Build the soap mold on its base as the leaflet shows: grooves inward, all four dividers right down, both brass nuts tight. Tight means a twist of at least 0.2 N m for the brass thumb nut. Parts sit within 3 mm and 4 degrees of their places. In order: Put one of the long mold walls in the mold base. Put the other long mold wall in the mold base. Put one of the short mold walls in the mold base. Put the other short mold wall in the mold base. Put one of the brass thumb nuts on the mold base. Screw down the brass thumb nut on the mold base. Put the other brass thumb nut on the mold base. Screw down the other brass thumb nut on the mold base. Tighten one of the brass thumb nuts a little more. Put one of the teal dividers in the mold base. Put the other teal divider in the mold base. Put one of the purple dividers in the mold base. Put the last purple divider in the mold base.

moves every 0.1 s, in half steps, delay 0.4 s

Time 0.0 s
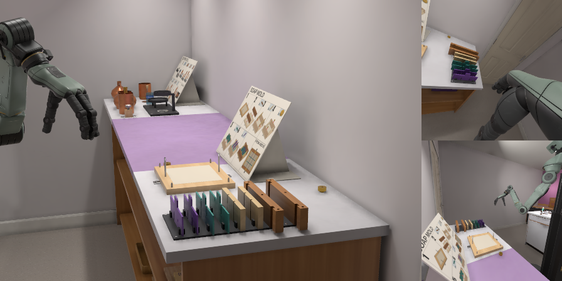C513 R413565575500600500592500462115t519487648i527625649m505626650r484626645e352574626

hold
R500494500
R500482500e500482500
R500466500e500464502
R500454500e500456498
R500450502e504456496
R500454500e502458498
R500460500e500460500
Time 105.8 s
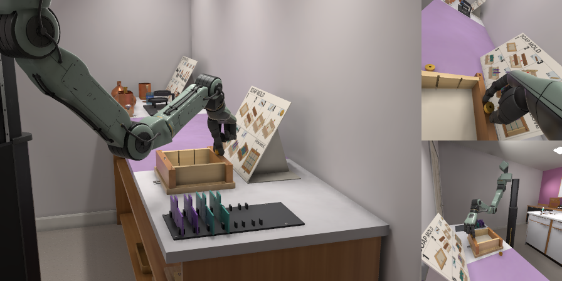C513 R506609693500600500541500591003t502540649i539571651m508554593r486548582e446578600

Rt510504499i494496498
Rt511504499i493496498
Rt512505498i493495497
Rt512506498i493494498
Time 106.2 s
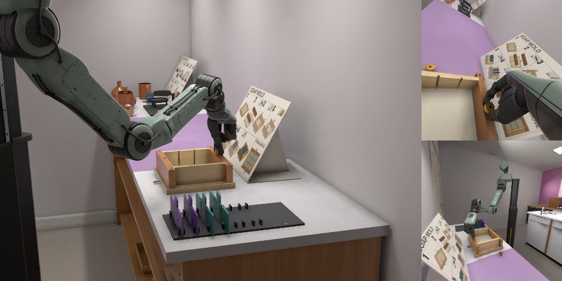C513 R506609693500600500541500591001t505542649i535569650m508554593r486548582e446578600

Rt511508498i494492498
Rt509509498
Rt505499499i498500499
Rt503496499i499503499
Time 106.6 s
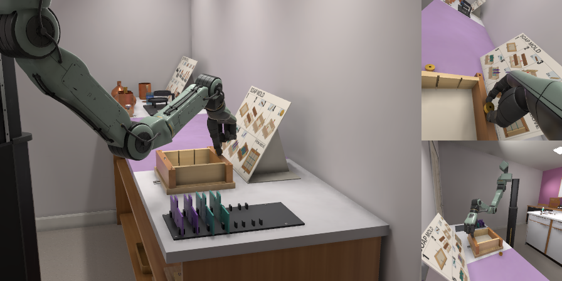C513 R506609693500600500541500591008t511537649i528574651m508554593r486548582e446578600

Rt501496499i499504499
Rt496497500i504503500
Rt488501500i511499500
Rt483506500i516494500
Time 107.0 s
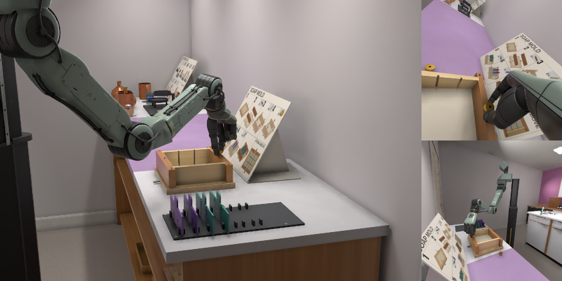C513 R506609693500600500541500591011t520535649i521577651m508554593r486548582e446578600

Rt484509500i514491500
Rt493509500i507492500
Rt502509500i499491499
Rt507510500i494490498
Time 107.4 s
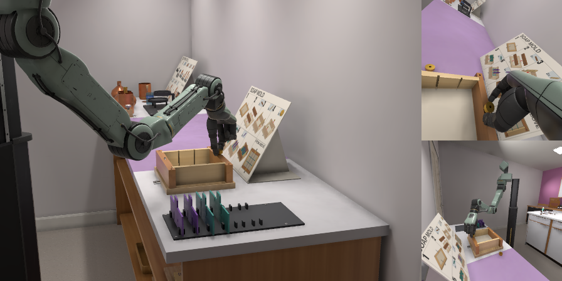C513 R506609693500600500541500591017t516531648i526580650m508554593r486548582e446578600

Rt508506500
Rt508505500
Rt508504499i495495498
Rt509504499i494496498
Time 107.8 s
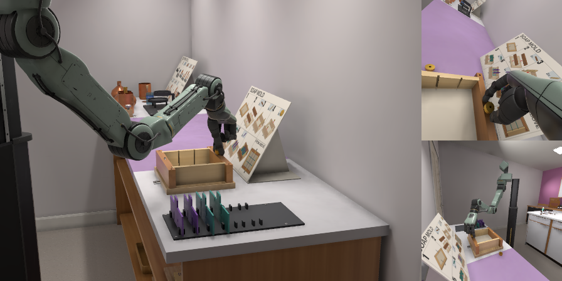C513 R506609693500600500541500591001t503542648i538569650m508554593r486548582e446578600

Rt510504498i493496497
Rt511505498i493495497
Rt512506498i493495497
Rt511507498i494493498
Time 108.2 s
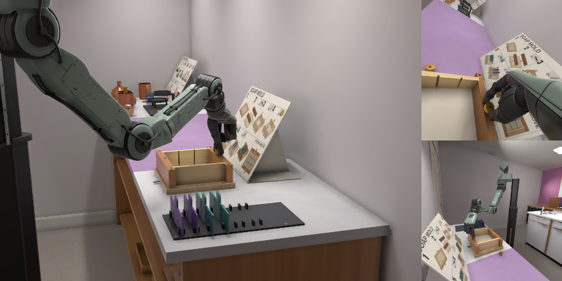C513 R506609693500600500541500591001t506542649i535569651m508554593r486548582e446578600

Rt510508498i495492498
Rt505500500i497500500
Rt503498500i499502500
Rt501496499i500504499
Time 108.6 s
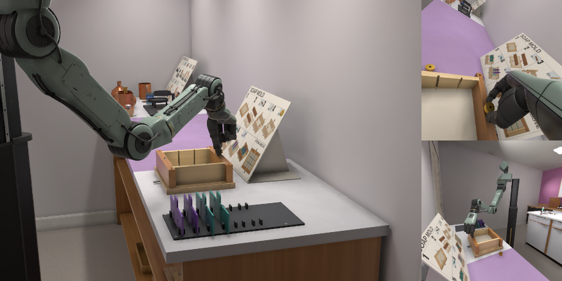C513 R506609693500600500541500591008t512537649i527574651m508554593r486548582e446578600

Rt498497499i502503499
Rt492499500i508500500
Rt486504500i513496500
Rt485508500i514492500
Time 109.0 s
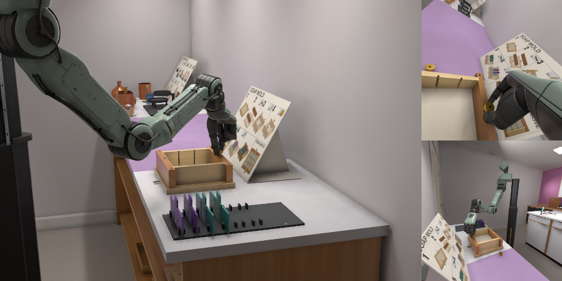C513 R506609693500600500541500591013t519534649i522577651m508554593r486548582e446578600

Rt490509500i509492500
Rt499509500i502492499
Rt506509499i496491498
Rt508509499i494490498
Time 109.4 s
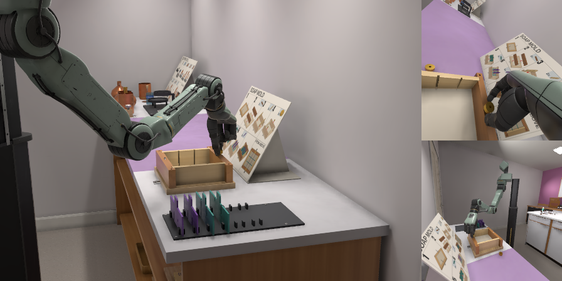C513 R506609693500600500541500591015t511532648i530578651m508554593r486548582e446578600

Rt508505500i496494499
hold
Ri496495498
hold
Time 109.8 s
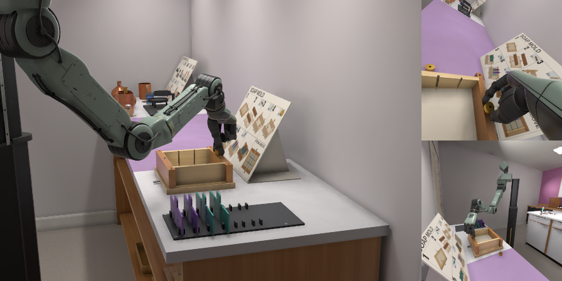C513 R506609693500600500541500591000t504543648i537568650m508554593r486548582e446578600

Rt507505500i496495498
hold
Rt508505499
Ri497494498
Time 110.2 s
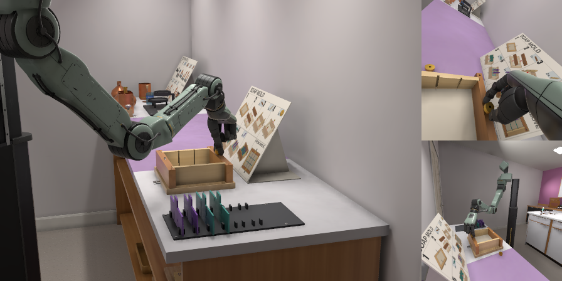C513 R506609693500600500541500591001t505542649i535569651m508554593r486548582e446578600

hold
Rt504506499
Rt500502500i500499499
Rt497497500i503503500
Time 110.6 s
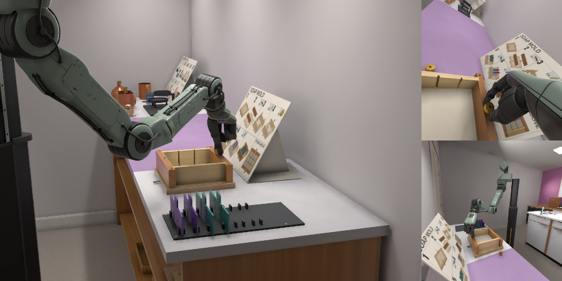C513 R506609693500600500541500591003t506541649i534570651m508554593r486548582e446578600

Rt498496500i502504500
Rt503494500i498506500
Rt509494500i492506500
Rt513495500i489505500
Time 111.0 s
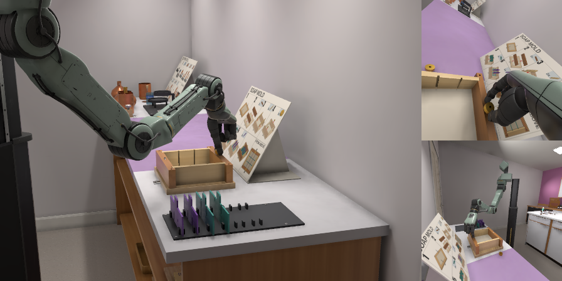C513 R506609693500600500541500591004t507540649i533571651m508554593r486548582e446578600

Rt499500500i501500500
Rt500501500i499500500m500499499r500500499
Rt504499500i495502500m500498497r500500498
Rt508498500
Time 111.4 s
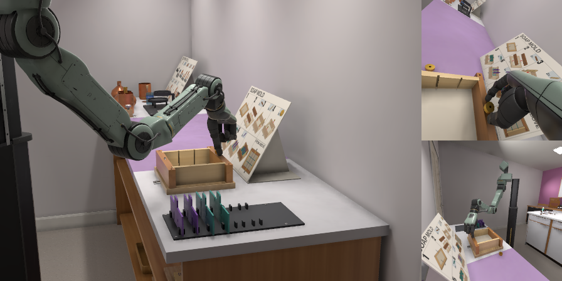C513 R506609693500600500541500591012t507535649i533576651m508554593r486548582e446578600

Rr500500498
Rt502505500i498495499r500500499
R500502500t500507500i499493500
R500506500i500493500
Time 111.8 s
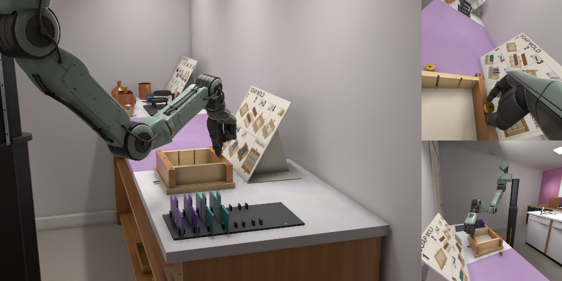C513 R506609693500600500541500591015t514533649i526580651m508553592r486549581e446578600

Rt500502499i500498499
Rt501506498i501495498m500500498r500500499
Rt501509497i501491497m500499496r500500496
Rt501511497i501489497
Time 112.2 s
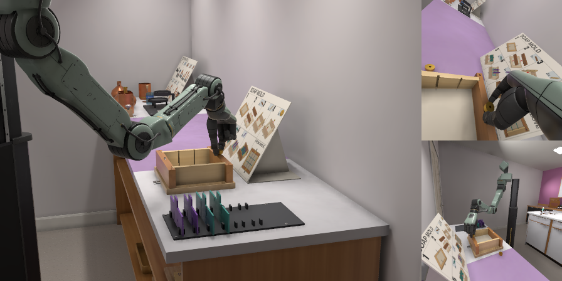C513 R506609693500600500541500591011t519534649i521578651m508552590r486549580e446578600

Rt501506499i501494499m500500502r500500502
Rt500497500i501503500m500501505r500500505
Rt499495500i501505500m500502506r500500506
Rt494496500i506503500m500502505r500500504
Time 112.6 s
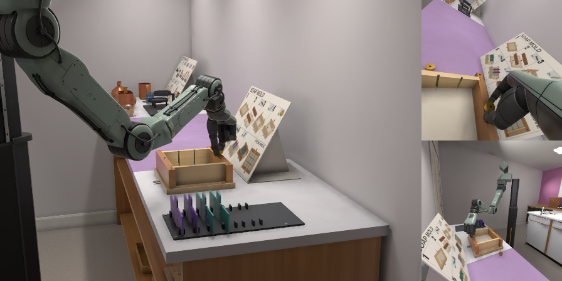C513 R506609693500600500541500591010t519535648i521576650m508552588r486549578e446578600

Rt488501500i512499500r500501503
Rt484507500i515493500m500501503r500501503
Rt486509500i512491500
Rt495509500i505492500r500500502
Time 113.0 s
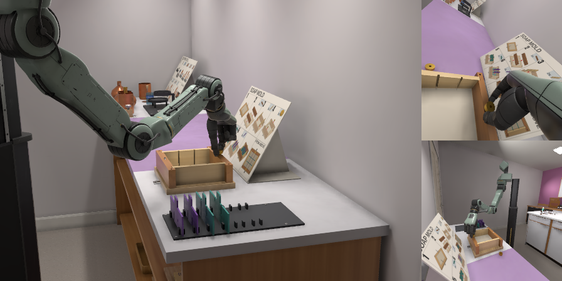C513 R506610693500600500541500591014t519533648i522579650m508553591r486548581e446578600

Rt504510500i498491499m499500501
Rt508510500i494490498m499500502r500500501
Rt508506500r500500501
Rt508504499i496495498
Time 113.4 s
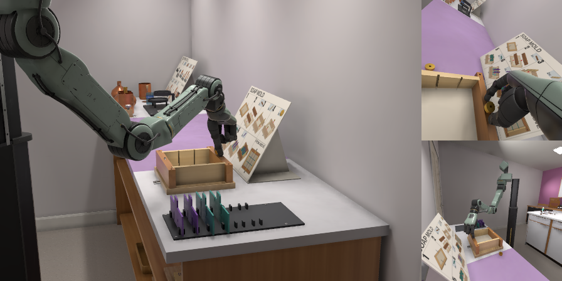C513 R506610693500600500541500591008t502537649i538574650m508554596r486549585e446578600

Rt509504499i495496498
Rt510503499i494497498r500500501
Rt511503499i493497498
Rt512505498i492496497m500501501
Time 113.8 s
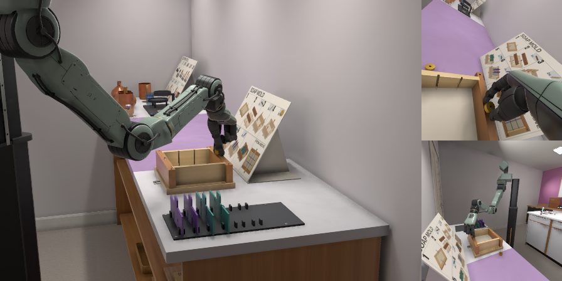C513 R506609693500600500541500591000t503543649i536568650m507554597r486549587e446578600

Rt512506498i492495497
Rt511507498i493494498
Rt510508498
Rt505499499i498501500
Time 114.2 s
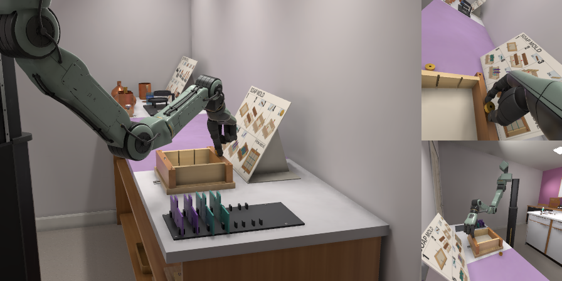C513 R506610693500600500541500591005t508539649i531572651m507554598r486549588e446578600

Rt503497500i499504500
Rt502495500i499505500
Rt497497500i502504500
Rt489500500i509501500
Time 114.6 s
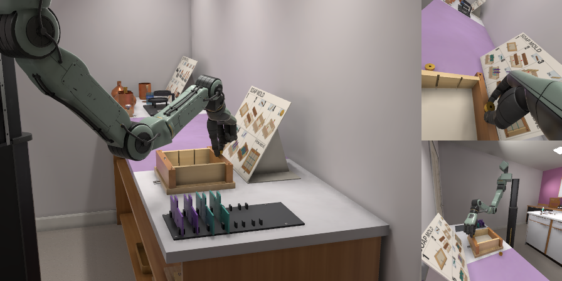C513 R506610693500600501541500591011t518536649i521576650m507555598r486549588e446578600

Rt483505500i515495500
Rt483509500i515491500
Rt491510500i509491500
Rt500510500i501491499
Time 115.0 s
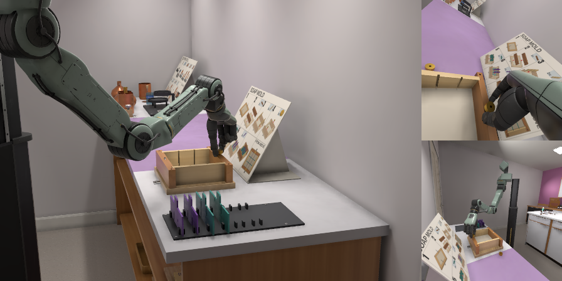C513 R506610693500600500541500591018t520531649i521580650m507555599r486549588e446578600

Rt507510499i496491498
Rt508509499i494491498
Rt508504500i496495499
Rt508503500i495496498
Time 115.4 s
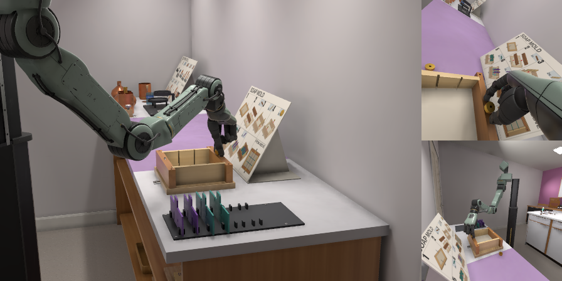C513 R506610693500600500541500591007t500539649i539573651m507555599r486549588e446578600

Rt510503500i495497498
Rt511503499i494497498
Rt512504498i493496498
Rt512504498i492495498
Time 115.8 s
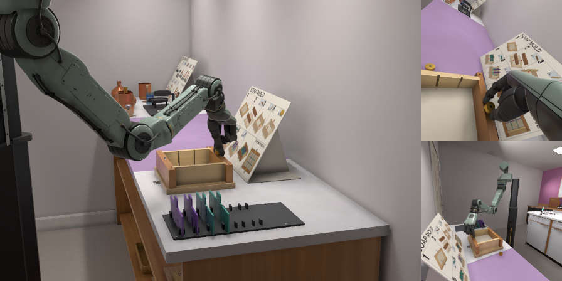C513 R506610693500600500541500591000t503544649i536568650m507555599r486549588e446578600

Rt512506498i492494498
Rt511508498
hold
Rt504498500i498503500
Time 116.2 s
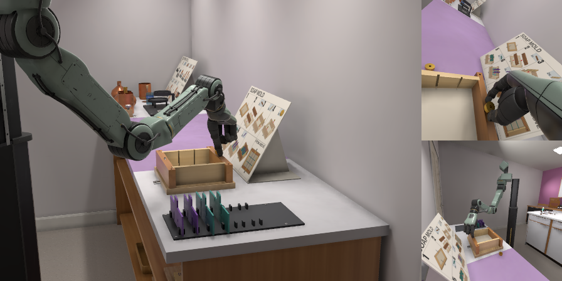C513 R506610693500600500541500591006t509539649i530573651m507555599r486549588e446578600

Rt503495499i499506499
Rt500495499
Rt493498500i507502500
Rt485503500i513497500
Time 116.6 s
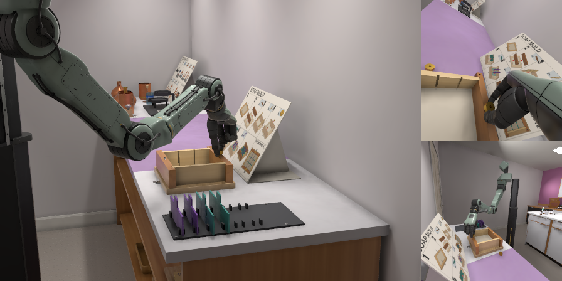C513 R506609693500600501541499591011t518535649i522575651m507555599r486549588e446578600

Rt482509500i516492500
Rt488510500i512491500
Rt496510500i504492500
Rt504510500i497491499
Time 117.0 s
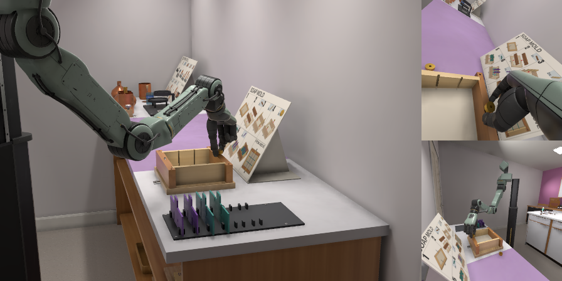C513 R506610693500600500541500591018t518531648i522581650m507555599r486549588e446578600

Rt508509499i494490498
Rt508505500i495494498
Rt508504499i496496498
Rt509503500i495496498
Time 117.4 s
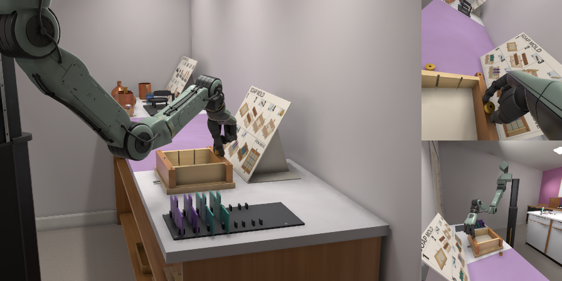C513 R506610693500600500541500591004t501540649i539572650m507555599r486549588e446578600

Rt510503499i494497498
Rt511503499i493497498
Rt512504498i493496497
Rt513505498i493495498
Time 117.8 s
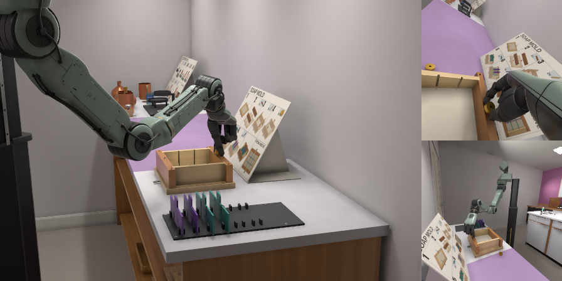C513 R506610693500600500541500591000t504543649i535569650m507555599r486549588e446578600

Rt512507498i494493498
Rt510508498i496493498
Rt505499500i498502500
Rt503496500i499505500
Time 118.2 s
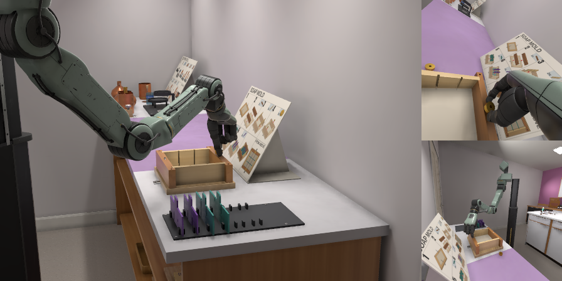C513 R506610693500600500541500591007t509539649i529574650m507555599r486549588e446578600

Rt501495500i499505500
Rt495497500i503503500
Rt488501500i511499500
Rt483507500i516494500
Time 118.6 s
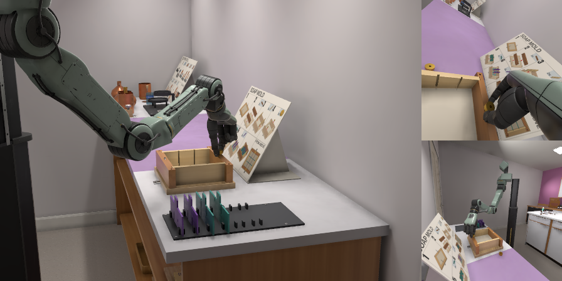C513 R507610693500600501541499591012t519535649i521576650m507555599r486549588e446578600

Rt484510500i515491500
Rt493510499i507491499
Rt501510499i499491499
Rt507509499i494490498
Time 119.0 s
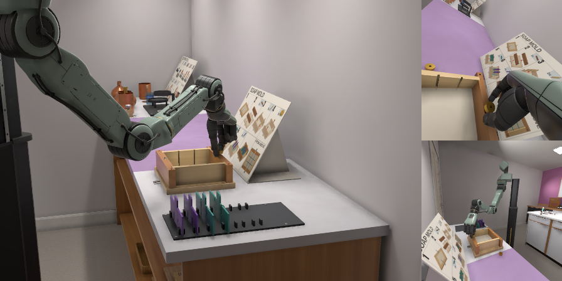C513 R506610693500600500541500591018t515531649i525581651m507555599r486549588e446578600

Rt509505500
Ri496496498
Rt508503500i495496498
Rt509503499i494497498
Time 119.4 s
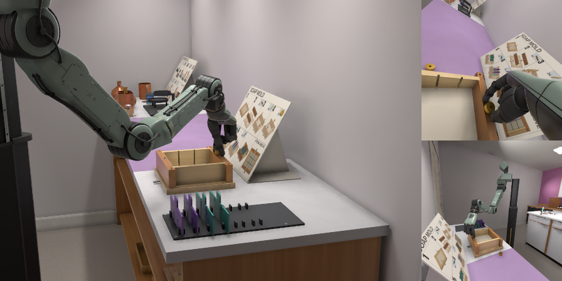C513 R506610693500600500541500591001t502542649i538570650m507555599r486549588e446578600

Rt511503499i494497498
Rt512504499i493496498
Rt512505498i493495498
Rt512506498i493494498
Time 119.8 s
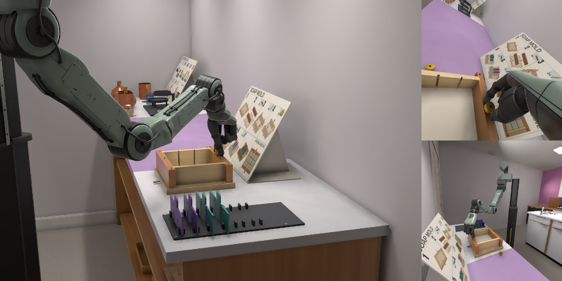C513 R506610693500600500541500591001t505542649i535570650m507555599r486549588e446578600

Rt510508498
Rt506500500i496502500
Rt504498500i498504500
Rt503495500i499505500
